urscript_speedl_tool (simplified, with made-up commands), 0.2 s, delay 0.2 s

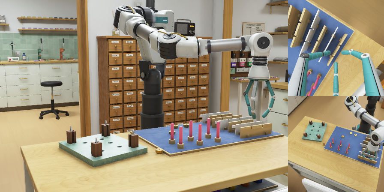R 458 285 1295, 0 100 1, 44 1 -90, 44, tips 0 -28 199, 25 14 199, -25 14 199. Base. Camera 1145, 0 16 99, 100 0 0

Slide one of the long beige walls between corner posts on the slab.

speedl(in_tool([-0.003, 0.003, 0.014, 0.00, 0.00, 0.00]), a=5)
rq_move(190)
set_thumb([0.000, 0.000, 0.000])
set_index([0.000, 0.000, 0.000])
set_middle([0.000, 0.000, 0.000])
set_base([0.000, 0.000, 0.00])
